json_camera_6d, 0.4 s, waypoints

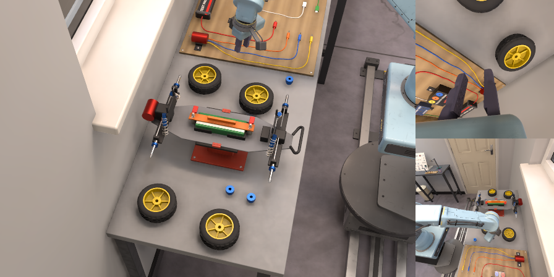R 96 -280 1581, -12 60 79, -71 50 -48, 28. Base. Camera 1301, -2 -55 -83
{"arm": {"position": [0.096, -0.280, 1.581], "rotation": [0.689, 0.623, -0.369, -0.715, 0.504, -0.484], "gripper": 0.028}, "base": [0.000, 0.000, 0.000]}

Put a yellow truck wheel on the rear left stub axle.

{"arm": {"position": [0.069, -0.262, 1.585], "rotation": [0.202, 0.728, -0.656, -0.964, 0.028, -0.266], "gripper": 0.028}, "base": [0.000, 0.000, 0.000]}
